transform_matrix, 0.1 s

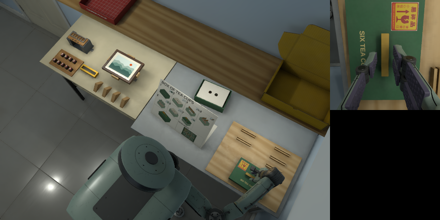R 522 -401 80, -1 24 -97, 100 9 1, 28. Base. Camera 58 -269 1763, 25 30 -92, 65 -76 -7
matrix: -0.088 0.996 -0.015 0.522 0.966 0.089 0.244 -0.401 0.245 0.007 -0.970 0.080; gripper: 0.028
base: 0.000 0.000 0.000

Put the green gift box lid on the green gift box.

matrix: -0.086 0.996 -0.023 0.523 0.964 0.090 0.251 -0.396 0.252 -0.001 -0.968 0.063
